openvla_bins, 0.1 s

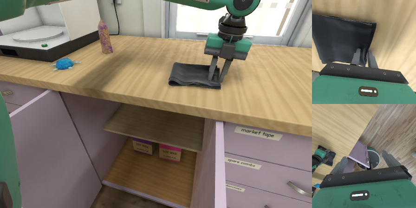R 373 -145 142, 2 80 60, 47 53 -71, 110. L 191 -86 502, -6 78 62, 96 22 -17, 23. Camera 1133, -2 -80 -61

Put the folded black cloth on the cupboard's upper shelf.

128 128 128 128 128 128 255 126 127 128 128 128 128 31
